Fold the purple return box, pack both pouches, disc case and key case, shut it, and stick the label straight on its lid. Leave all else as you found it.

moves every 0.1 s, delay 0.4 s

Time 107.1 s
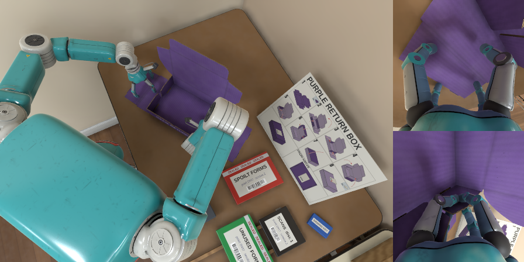C570 R523743353545554571580440494000t500494622i507500622m500507623r493500623e521644313 L442749395517598489583480448105t500556624i557500624m500438622r444500623e364676390

L501497500495501492500m500513502
L499495501491500486500m500512501
L498494502489500484500
L498493501489500483500m500513501
L498493501489500482500
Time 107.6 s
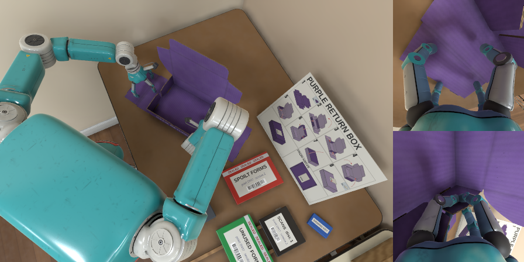C570 R523743353545554571580440494000t500494622i507500622m500507623r493500623e521644313 L442748395518598489583479448103t500556624i557500624m500440623r444500623e364676390

L498494501489500482500m500514501
L498494502489500482500
L498493502489500483500m500515502
L498493502490500484500m500516502
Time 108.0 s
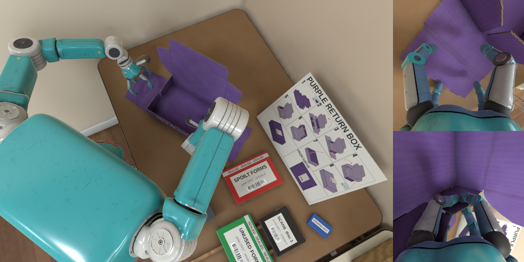C570 R523743353545554571580440494000t500494622i507500622m500507623r493500623e521644313 L440745396539589476575454453103t500557624i557500624m500441623r444500623e354678388

L499492501491500485500m500517502
L500491500492501487500m500518501
L502490500493501490500m500519501
L504493499495500493500m500520501
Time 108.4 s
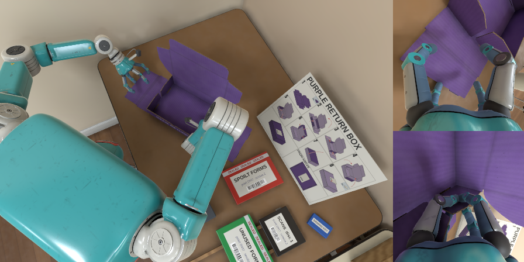C570 R523743353545554571580440494000t500494622i507500622m500507623r493500623e521644313 L438742397555576466564435460103t500557624i557500624m500440622r444500623e346683384

Lm500521501
hold
Lm500521501
L507498496m500522501
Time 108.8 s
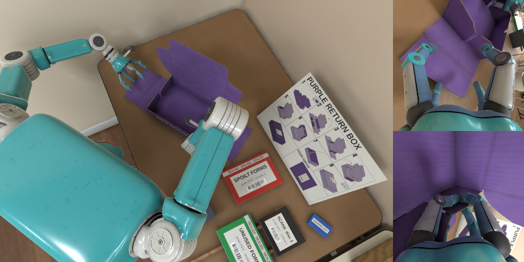C570 R523743353545554571580440494000t500494622i507500622m500507623r493500623e521644313 L436738399566562458553422467104t500556624i557500624m500439623r444500623e343687381

L508495495499501499500
L509492495500501499500m500523501
L511489494500500499500m500524501
L512487493499500499500
L514487492500500500500m500525501
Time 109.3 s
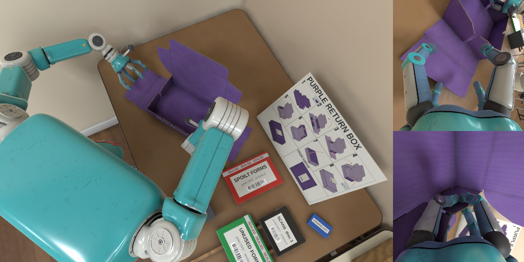C570 R523743353545554571580440494000t500494622i507500622m500507623r493500623e521644313 L436738399567561458552421468103t500556624i557500624m500440623r444500623e343687381

L515489491501500501500m500525501e504492506
L514492492500501501500m500525501
L505494499501500503500m500493500
L496495504504500506500m500483500
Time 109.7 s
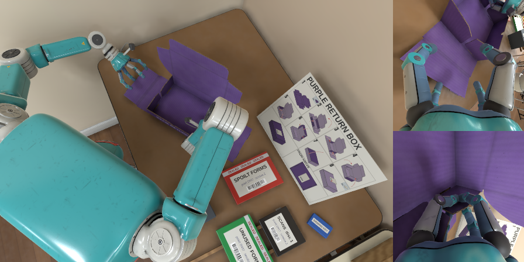C570 R523743353545554571580440494000t500494622i507500622m500507623r493500623e521644313 L437734398565564459554423466103t500556624i557500624m500440623r444500623e343684382

L490496508506500509500m500483499
L492498506504500506500m500490499
L497499503
hold
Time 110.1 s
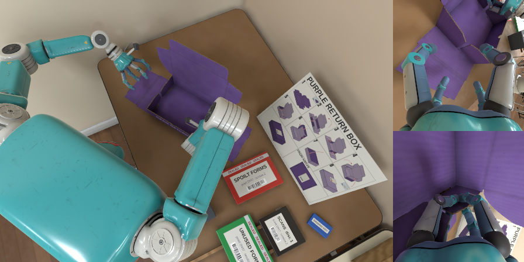C570 R523743353545554571580440494000t500494622i507500622m500507623r493500623e521644313 L441730395562567460557426464082t500557624i557500624m500461624r444500623e344681385

R501510500
L501500501500500501500
L501504500502500503500
L501508500504500506500
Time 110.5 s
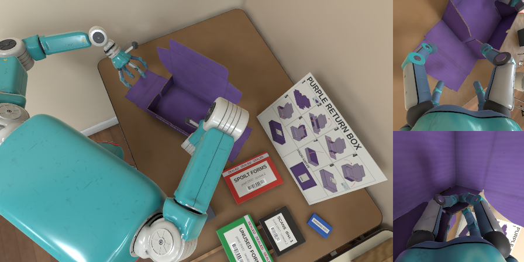C570 R523743353545554571580440494000t500494622i507500622m500507623r493500623e521644313 L438730397557574465563433460099t500556624i557500624m500445623r444500623e344677386

L502512500506500511500
L502517500509500515500
L502520500510500516500
L503521499510500516500
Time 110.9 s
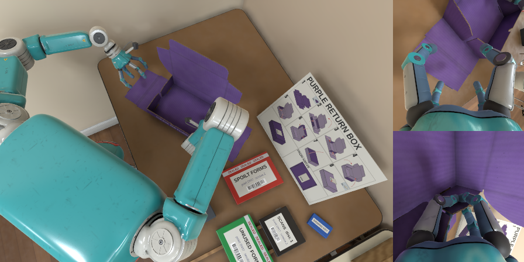C570 R523743353545554571580440494000t500494622i507500622m500507623r493500623e521644313 L438731397554577466565436459099t500556624i557500624m500444623r444500623e344676386

L505522498509500515500
L505522498509500514500
L504517499507500511500
L504511499504500507500
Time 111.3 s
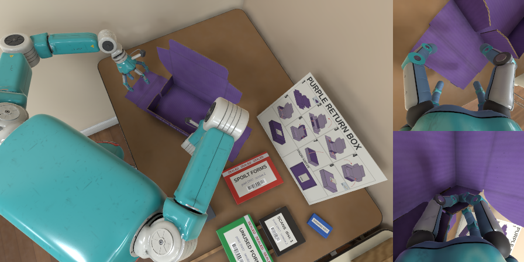C570 R523743353545554571580440494000t500494622i507500622m500507623r493500623e521644313 L438739397536590477576457452099t500556624i557500624m500444623r444500623e350674389

L504506499502500503500
L504502498
L505501497500500500500
L506501497
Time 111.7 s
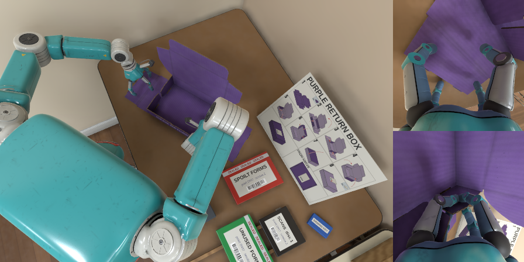C570 R523743353545554571580440494000t500494622i507500622m500507623r493500623e521644313 L439748397519597488582478448099t500556624i557500624m500444623r444500623e360675390

L505501497
L505501497
Lm500505501
L504501498m500507501
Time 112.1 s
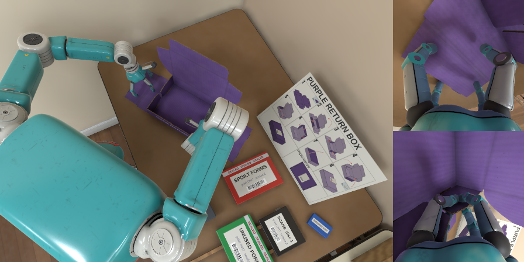C570 R523743353545554571580440494000t500494622i507500622m500507623r493500623e521644313 L441749396517598490583480448102t500556624i557500624m500441623r444500623e363675391

L503500499m500509501
Lm500510502
Lm500511502
Lm500510502
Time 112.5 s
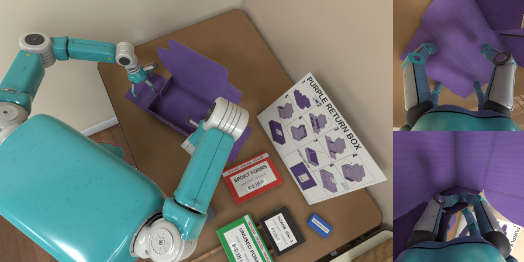C570 R523743353545554571580440494000t500494622i507500622m500507623r493500623e521644313 L442749395517598490583480448105t500556624i557500624m500438622r444500623e364676391

L501501500498500498500m500510502
L500498500495500493500m500511502
L498495501491500487500
L497494502489500483500m500512501
L496494502489500482500
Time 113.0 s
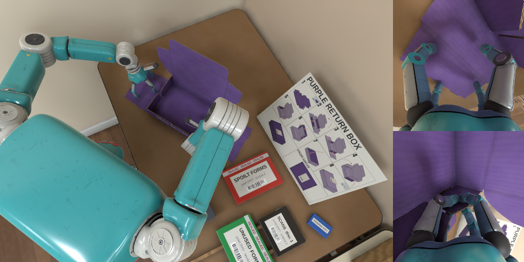C570 R523743353545554571580440494000t500494622i507500622m500507623r493500623e521644313 L442749395517598490583481448103t500556624i557500624m500440622r444500623e365676391

L497494502489500483500m500512501
L498494501488500483500
L498493501488500482500m500512501
L497493501489500482500m500514502
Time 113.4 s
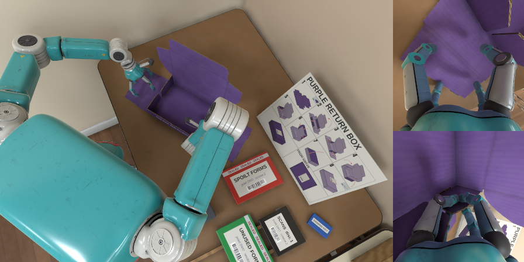C570 R523743353545554571580440494000t500494622i507500622m500507623r493500623e521644313 L441746396531593481579464451102t500557624i557500624m500441623r444500623e357677389

L497493501489500482500
L498492502489500482500m500515502
L499491502489500483500m500517502
L500490501491500485500m500518502
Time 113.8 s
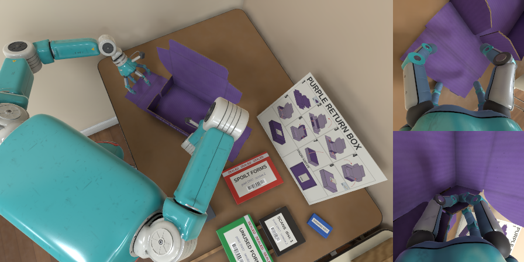C570 R523743353545554571580440494000t500494622i507500622m500507623r493500623e521644313 L439743397551580468568440458103t500557624i557500624m500440622r444500623e348681386

L502489499493501488500m500520502
L505488498494501491500m500521501
L508487496495500493500m500522501
L510487494496500494500m500524501
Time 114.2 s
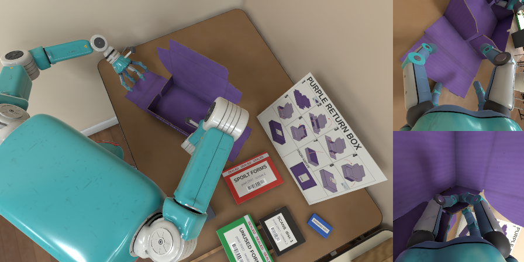C570 R523743353545554571580440494000t500494622i507500622m500507623r493500623e521644313 L436740398566564459554423466105t500556624i557500624m500438623r444500623e343688382

L508488496m500502500
L506488497m500489500
L504492498m500486500
hold
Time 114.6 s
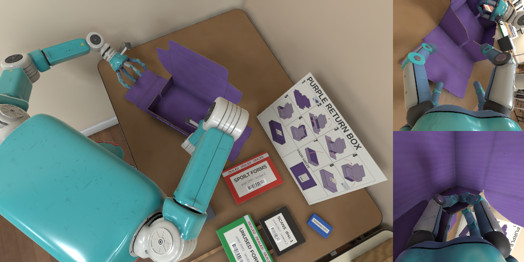C570 R523743353545554571580440494000t500494622i507500622m500507623r493500623e521644313 L435735399573551454544414473102t500556624i557500624m500441623r444500623e342690380

L501499501
hold
L500500501
L497502502501500502500
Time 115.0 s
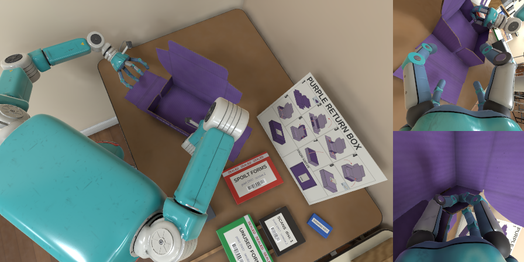C570 R523743353545554571580440494000t500494622i507500622m500507623r493500623e521644313 L439730396575547453540412475095t500557624i557500624m500448624r444500623e342689380

L493506504503500505500
L489511506505499508500
L487516507506499510500
L491518505505500509500
L498516502504500506500
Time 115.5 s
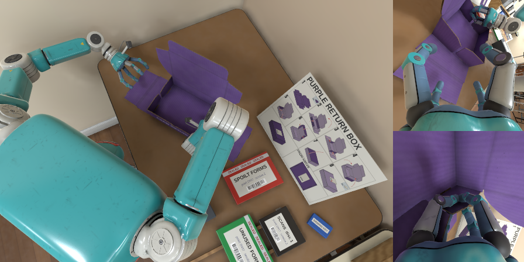C570 R523743353545554571580440494000t500494622i507500622m500507623r493500623e521644313 L438730397574548453541412475099t500556624i557500624m500444624r444500623e342689380

L501513500503500504500
L502508500
L501504500500500501500
L501501500500500501500
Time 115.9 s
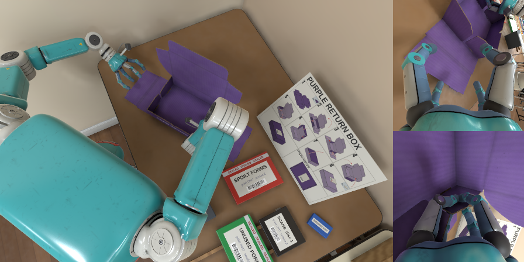C570 R523743353545554571580440494000t500494622i507500622m500507623r493500623e521644313 L433737399568561458552420468099t500556624i557500624m500444624r444500623e340686381

hold
Lm500499499
hold
L499500501499499498500
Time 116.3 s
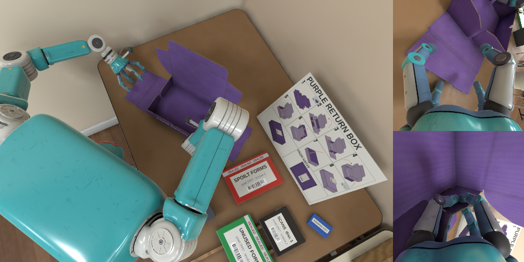C570 R523743353545554571580440494000t500494622i507500622m500507623r493500623e521644313 L434741399565564460554423466099t500556624i557500624m500444624r444500623e341687381

L498500501497499495500m500499500
L499501501496500495500
L502501499497500496500
L505501498498500497500
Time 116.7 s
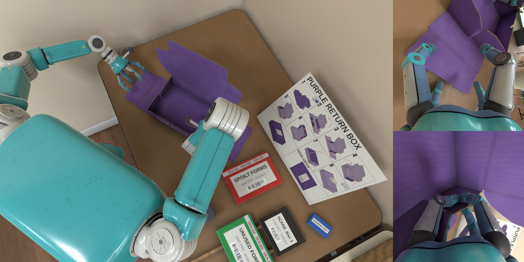C570 R523743353545554571580440494000t500494622i507500622m500507623r493500623e521644313 L434741399565564460555423466099t500556624i557500624m500444623r444500623e341687381

L506501497m500497500
L506501496m500496500
L507501496499500499500e503500501
L507502496m500496500
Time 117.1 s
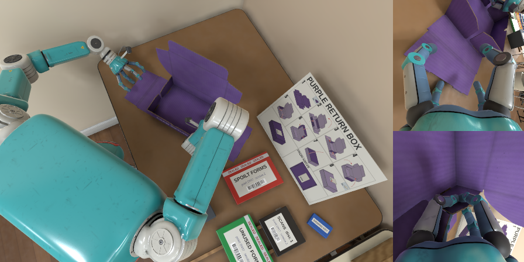C570 R523743353545554571580440494000t500494622i507500622m500507623r493500623e521644313 L433741399569558458550419470098t500556624i557500624m500445623r444500623e341689380

R501510500
R500511500 L506503496m500498501
L506503497499501498500
L505504497m500500502
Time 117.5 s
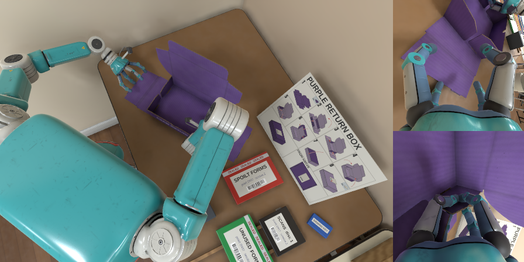C570 R523743353545554571580440494000t500494622i507500622m500507623r493500623e521645313 L435741398570557458549418470100t500557624i557500624m500443622r444500623e341689380

hold
Lt500498500i498500500m500502502r502500500
L504503498497500495500t500496500i495500501m500508502r506500501
L503502499495500493500t500492500i489500500m500514501r513500500
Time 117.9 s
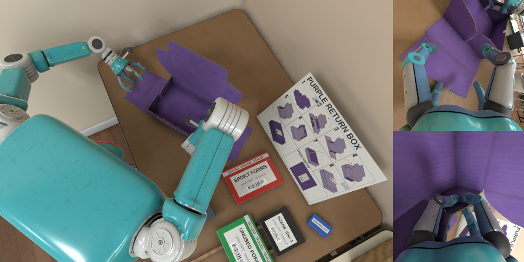C570 R523743353545554571580441494000t500494622i507500622m500507623r493500623e521645313 L435741398570558458550419470101t500556624i557500624m500442622r444500623e342689380

L503501499495501493500t500489500i484500500m500520500r517500500
L504500498496501493500t500494500i491500500m500515501r510500500
L504499497497501494500t500495500i492500500m500517501r508500500
R501510500 L504499497497501495500t500501500i499500500m500513501r500500501
L505499497t500498500i497500500m500517500r503500500
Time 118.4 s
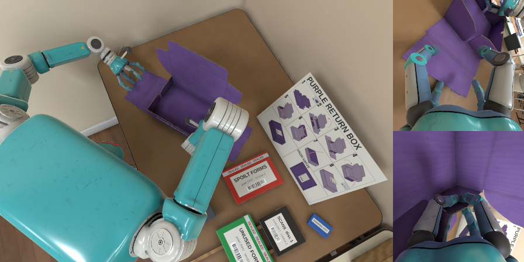C570 R523743353545554571580441494000t500494622i507500622m500507623r493500623e521645313 L434741399572554457547416473092t500550624i549500624m500445623r452500623e341690380

Lt500500499i503500499m500510500r495500499
L506498497t500499499m500511500r496500499
L505498497t500497500i501500500m500503501r498500500
Lt500496500i492500499m500508501r508500499
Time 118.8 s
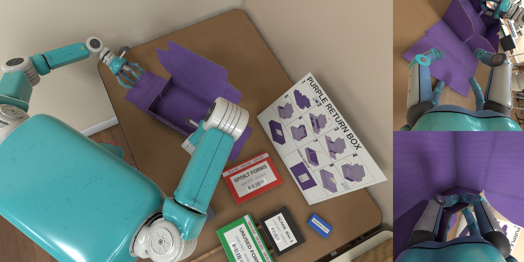C570 R523743353545554571580441494000t500494622i507500622m500507623r493500623e521644313 L433741399575549455542413474085t500545624i541500624m500447623r460500624e341692378

L504499498t500492499i485500498m500515500r515500498
L504499498t500489498i481500496m500523499r520500496
Lt500502501i506500501m500512501r494500501
Lt500506501m500511501
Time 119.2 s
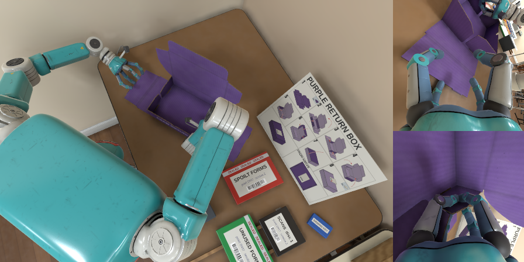C570 R523743353545554571580440494000t500494622i507500622m500507623r493500623e521645313 L433741399575549455542413475084t500543623i542500623m500446622r458500623e341692378

Lm500510501
Lt500502500m500513501
L506498497m500514501
L507494496m500516500
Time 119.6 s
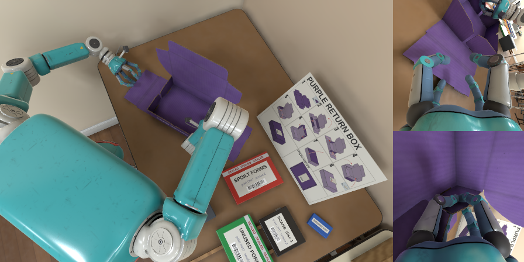C570 R523743353545554571580440494000t500494622i507500622m500507623r493500623e521645313 L432741399575549455542413475073t500538623i533500622m500452622r468500622e341692378

L508490495m500516500
L510488494m500517500
L511488493m500517500
L513488492
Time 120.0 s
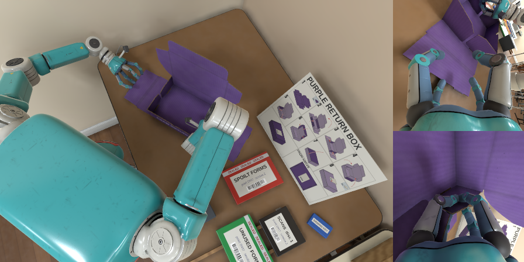C570 R523743353545554571580440494000t500494622i507500622m500507623r493500623e521645313 L432741399575549455542413475077t500542623i541500624m500452623r459500623e341692378

L515488491m500513500
L515489491m500508500
L513491492m500501501
L509495495m500496502
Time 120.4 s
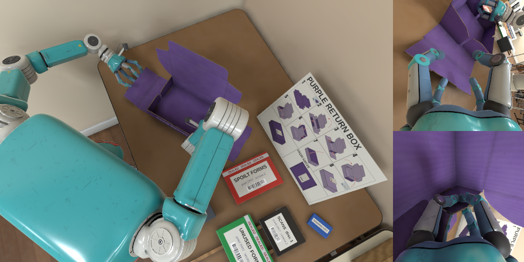C570 R523743353545554571580440494000t500494622i507500622m500507623r493500623e521645313 L433736399575549455542413474068t500542623i541500624m500460623r459500623e340690379

Lm500495501
Lm500494501
L501499501m500495500
Lm500495500
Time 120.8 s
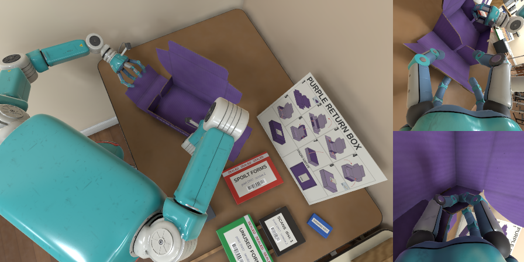C570 R523743353545554571580440494000t500494622i507500622m500507623r493500623e521645313 L438731396575548454541412475059t500542623i541500624m500469623r459500623e340689380

hold
Lm500498500
hold
Lt500496500i496500500r504500500
